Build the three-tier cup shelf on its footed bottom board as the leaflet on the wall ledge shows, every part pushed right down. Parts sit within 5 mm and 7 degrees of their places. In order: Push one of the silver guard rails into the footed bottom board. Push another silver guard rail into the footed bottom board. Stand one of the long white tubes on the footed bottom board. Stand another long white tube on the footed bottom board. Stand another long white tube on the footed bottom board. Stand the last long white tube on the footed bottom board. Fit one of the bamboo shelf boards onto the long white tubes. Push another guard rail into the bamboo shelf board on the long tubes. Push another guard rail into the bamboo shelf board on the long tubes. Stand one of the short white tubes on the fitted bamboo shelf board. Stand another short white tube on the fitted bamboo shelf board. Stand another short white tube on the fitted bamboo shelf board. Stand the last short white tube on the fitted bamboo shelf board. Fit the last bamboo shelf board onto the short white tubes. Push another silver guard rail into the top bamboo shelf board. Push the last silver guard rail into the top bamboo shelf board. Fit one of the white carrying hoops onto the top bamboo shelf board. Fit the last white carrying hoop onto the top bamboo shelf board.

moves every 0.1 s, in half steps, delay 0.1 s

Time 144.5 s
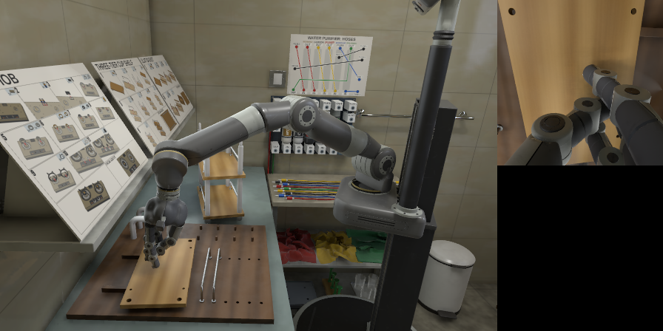C520 R446639453488599500401488499000t500525670i530512689m500540691r470511689e539546498

Rt500480509i500534502m500519498r500535501
Rt500436520i500572492m500554486r500573492
Rt500395512i500586478m500573472r500587478
Rt500377484i500570473m500562470r500570473
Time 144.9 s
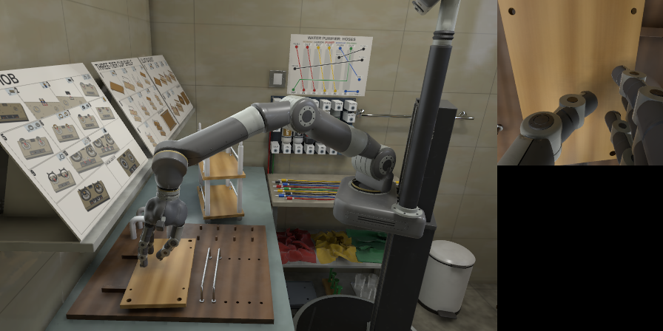C520 R446639453488599500401488499059t500492684i530560689m500574686r470560689e539546498

Rt500406470m500534479
Rt500443470i500519487m500513490r500518488
Ri500510492r500510492
Rt500489490
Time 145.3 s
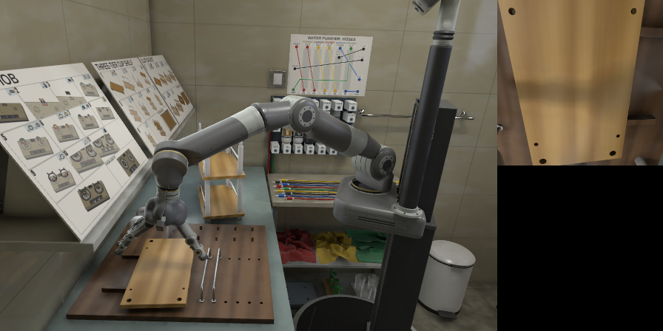C520 R446639453488599500401488499152t500385662i530615663m500620661r470614664e539546498

Rm500501499
Rt500498497m500500499
Rm500500499
Rt500500499m500499499
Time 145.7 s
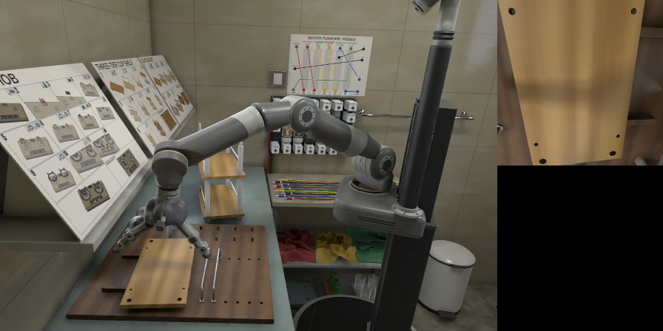C520 R446639453488599500401488499152t500379656i530619660m500617664r470618660e539546498

Rt500501500m500499500
Rm500505494
hold
Rm500502496
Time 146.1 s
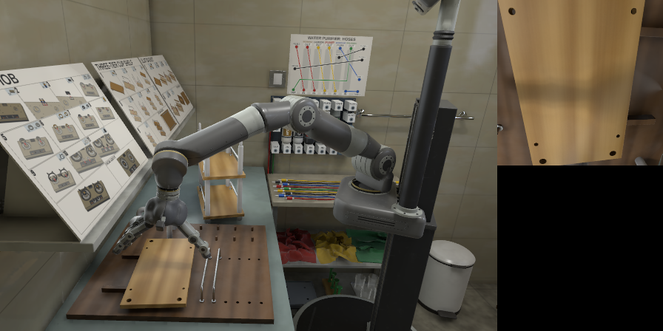C520 R446639453488599500401488499152t500380656i530619660m500614666r470618660e539546498

Rm500503496
Rt500511509i500492505m500495502r500492505
Rt500516513i500487509m500490507r500487509
Rt500515512i500487508m500489507r500488508
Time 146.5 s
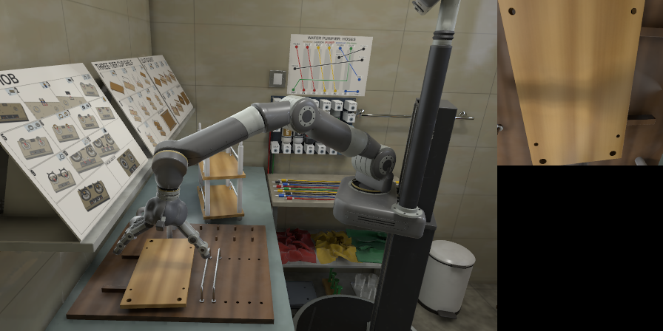C520 R446639453488599500401488499152t500384660i530615662m500614663r470614663e539546498

Rt500515510i500491506m500491506r500491506
Rt500508505i500488508m500488508r500487508
Rt500507504i500489507m500488507r500489507
Ri500495503m500494503r500495503
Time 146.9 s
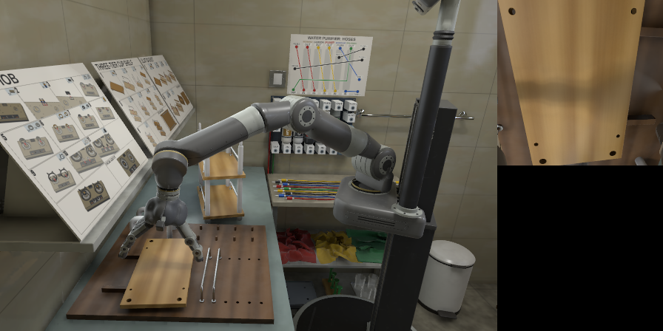C520 R446639453488599500401488499152t500399671i530601672m500601672r470599673e539546498

Rt500503502i500496502m500496502r500496502
Rt500503502i500497502
Rt500499500i500500501m500501500r500501500
Rt500501501i500500501m500501500r500501500
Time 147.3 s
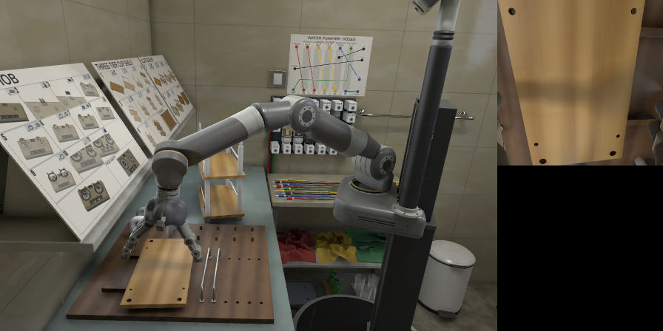C520 R446639453488599500401488499152t500402673i530595676m500595675r470594675e539546498

Rt500503501i500499500m500499500
R500504500t500502501i500498501m500498501r500498501
R498518501500494496500
R496530502501490493500
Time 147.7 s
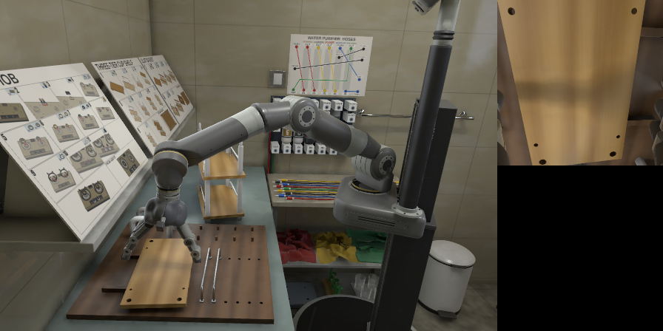C520 R446640453488599500401488499152t500404674i530594676m500595675r470595675e539546498

R495534504500492496500
R499528503501496497500
R501524502
R500524500
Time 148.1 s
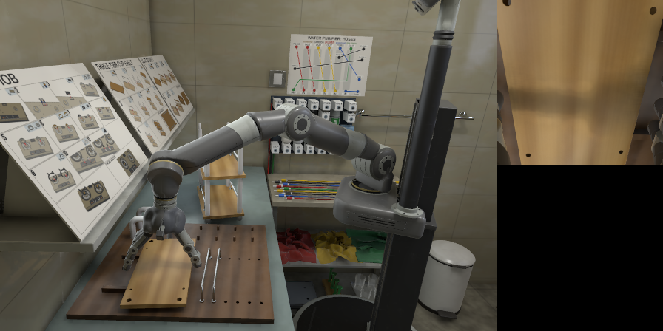C520 R445646453492600500401492493152t500403674i530594676m500594676r470594676e535552498

R500524500
R500518500
hold
R500502500
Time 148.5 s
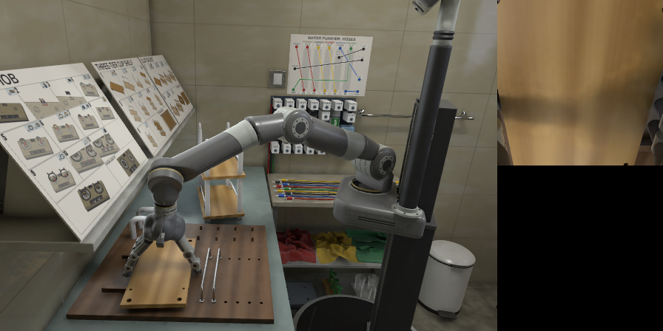C520 R445651453492600500401492493152t500403674i530594676m500594676r470594676e535555497

hold
hold
Rt500507502i500491502m500495502r500494502
Rt500512502i500486502m500489502r500489502
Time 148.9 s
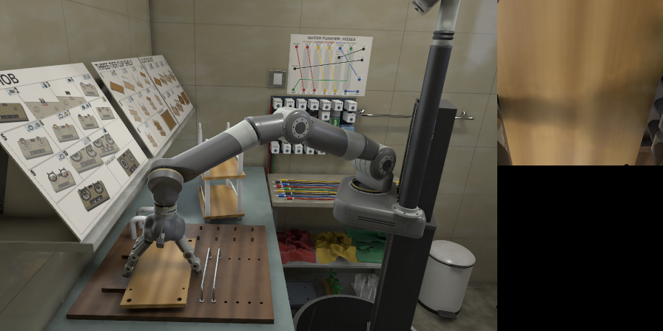C520 R445651453492600500401492493152t500404674i530594677m500594676r470594676e535555497

Rt500507502i500489501
Rt500497499i500498501m500498501r500497501
Rt500509505i500494503m500495503r500494503
Rt500521508i500489504m500490504r500489504
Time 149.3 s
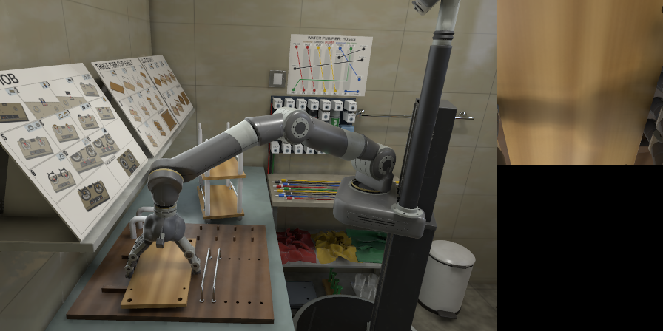C520 R445651453492600500401492493152t500405673i530587677m500588677r470588677e535555497

R503492501t500528509i500486504m500487504r500486504
R504476500i500486504
R513452501t500530510i500482504m500483504r500482504
R531430502
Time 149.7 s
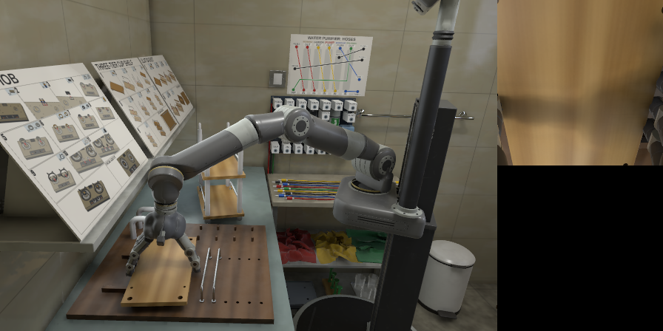C520 R446648453492600500401492493152t500407675i530587678m500587678r470587678e535553497

R545418510t500529509m500483503
R546412522500498500500
R543410537
R540408546501498497500
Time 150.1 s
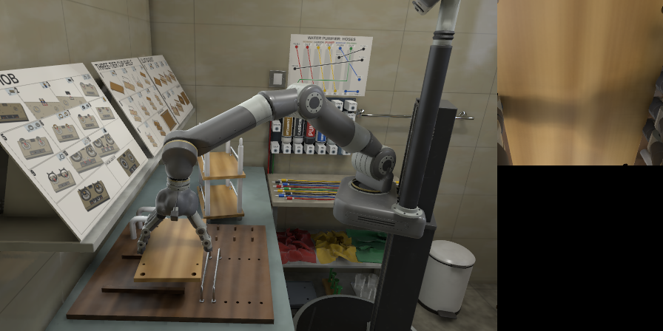C520 R455631457491600500401491492152t500406675i530586678m500586677r470586678e543537501

R538408551501496497500
R538410551
R539410553503498497500
R539410553503496497500
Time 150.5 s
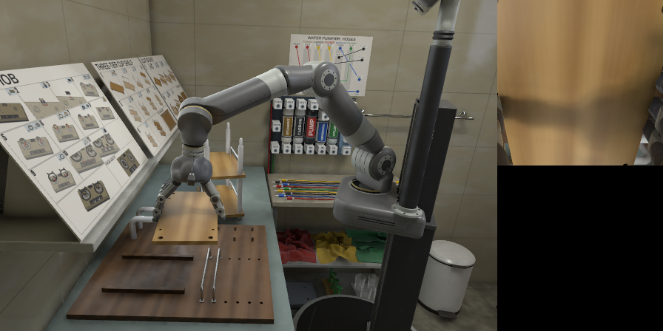C520 R463611468491600500401491490152t500406675i530586678m500586677r470586678e554521509

R538410551
R537410554502498499500
R535412559504498498500
R534414562503498497500
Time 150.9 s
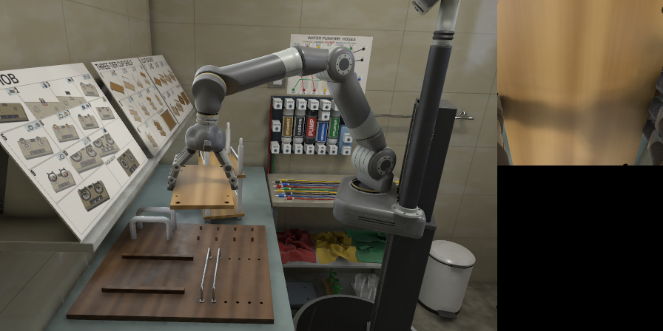C520 R471592480491600501401491488152t500406675i530586678m500586677r470586678e566511517

R531418567501496497500
R527422573501496497500
R522426580
R515436585501498497500
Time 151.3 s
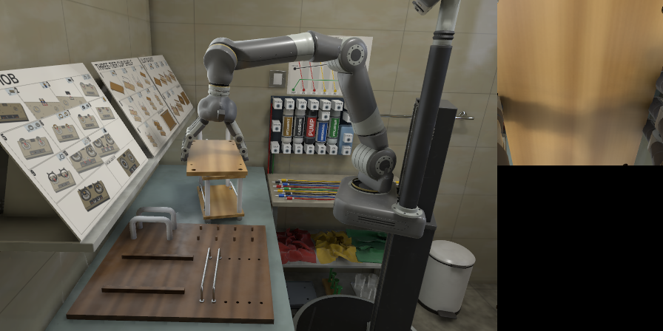C520 R478575495492600501401492485152t500406675i530586678m500586677r470586678e577504524

R508448594502496499500
R496464603
R490478608501498497500
R485486607501498497500
